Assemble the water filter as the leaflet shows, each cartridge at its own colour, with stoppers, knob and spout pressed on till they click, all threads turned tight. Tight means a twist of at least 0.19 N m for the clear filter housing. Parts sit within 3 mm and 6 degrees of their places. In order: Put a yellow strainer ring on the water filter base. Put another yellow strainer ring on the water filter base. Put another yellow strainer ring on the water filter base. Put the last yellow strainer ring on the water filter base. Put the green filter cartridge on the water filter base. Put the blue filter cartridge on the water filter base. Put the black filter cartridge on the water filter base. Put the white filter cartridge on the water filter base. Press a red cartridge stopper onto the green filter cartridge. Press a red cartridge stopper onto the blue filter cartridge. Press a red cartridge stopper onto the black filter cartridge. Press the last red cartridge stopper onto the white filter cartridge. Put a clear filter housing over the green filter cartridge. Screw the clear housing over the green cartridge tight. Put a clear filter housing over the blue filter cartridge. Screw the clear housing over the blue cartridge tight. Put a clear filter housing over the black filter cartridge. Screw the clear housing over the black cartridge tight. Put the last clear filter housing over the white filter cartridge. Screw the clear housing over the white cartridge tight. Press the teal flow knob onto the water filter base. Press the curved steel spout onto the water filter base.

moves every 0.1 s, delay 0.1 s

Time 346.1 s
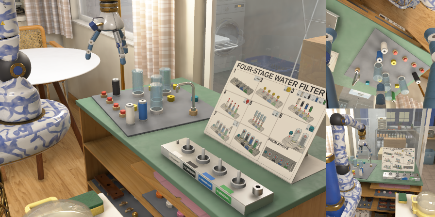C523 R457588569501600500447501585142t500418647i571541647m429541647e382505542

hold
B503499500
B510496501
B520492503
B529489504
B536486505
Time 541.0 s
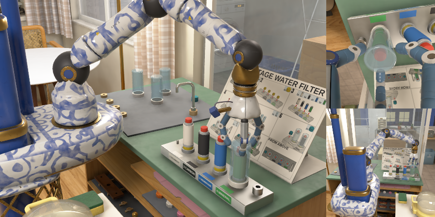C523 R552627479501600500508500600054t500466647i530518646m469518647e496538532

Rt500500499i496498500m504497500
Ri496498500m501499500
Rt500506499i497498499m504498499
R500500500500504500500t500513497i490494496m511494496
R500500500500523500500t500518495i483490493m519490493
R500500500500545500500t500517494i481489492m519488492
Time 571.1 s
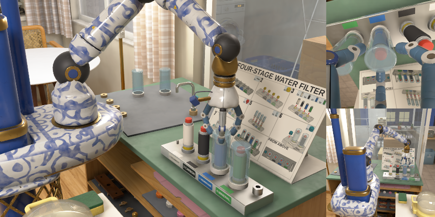C523 R541627496500600500514500599053t500466647i530517647m470517646e487530546

Ri495498500m500501500
Rt500504499i496498499m504498499
Rt500510497i489494496m511494496
R500500500500504500500t500516495i483490493m519489493
R500500500500523500500t500517494i481489491m519489492
R500500500500545500500e506510513
R500500500500556500500
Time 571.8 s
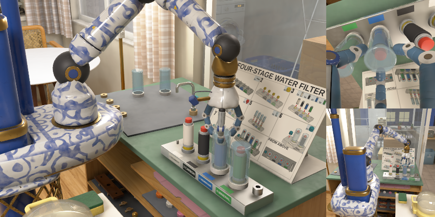C523 R542627496500600500528500596048t500468646i527515646m473516646e488530547

R500500500500558501500m518488493e509514516
R500500500501558501500i482489492
R500500500500558500500e508515515
R499500500500558500500
R500500500500558500500e508517513
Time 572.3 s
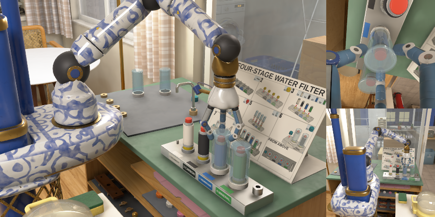C523 R542627496500600500597500524048t500468646i527516646m473516646e492537555

R500500500501559500500
R500500500501558500500e508517511
R499500500501558501500
R499500500500558501500e508518510
R500501500500558500500
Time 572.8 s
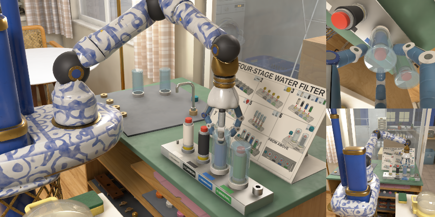C523 R542627496500600500567500426048t500468646i527516646m473516646e496546561

R500501500500558500500e506516508
R500501500501558500500
R500501500501558500500e506517506
R500500500501558500500
R500501500500558500500e505516505
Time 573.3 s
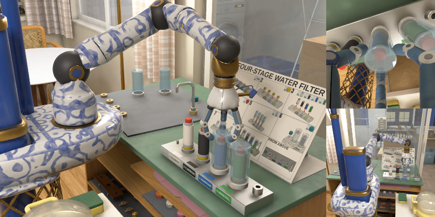C523 R541628496500600500468500405048t500468646i527515646m473516646e500555565

R500501500500559500500
R500501500500559500500e505515503
R500501500501558500500t500515495i481488492m517487492
R500501500501554500500e504513502
R500501500500534500500
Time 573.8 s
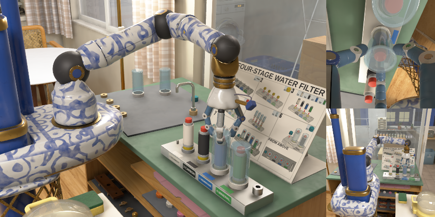C523 R541628496500600500401500483048t500468646i528515646m473516646e502562567

R501501500500513500500
hold
hold
R500500500t500512497i486491495m513490495
R499500499t500504499i495497499m504497499
Rt500499500i501500500m499500500
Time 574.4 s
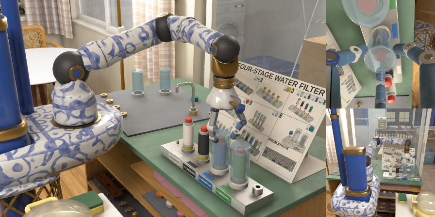C523 R541628496500600500401500514048t500468646i528515646m473516646e502564568

Ri501501500m499501500
Rt500499500i502501500m499501500
R500500500500496500500t500498500i502501500m499501500
R500500500500476500500t500497500i503502500m498502500
R500500500500455500500i502501500e497491499
R500499500499445500500i502501500m498501500
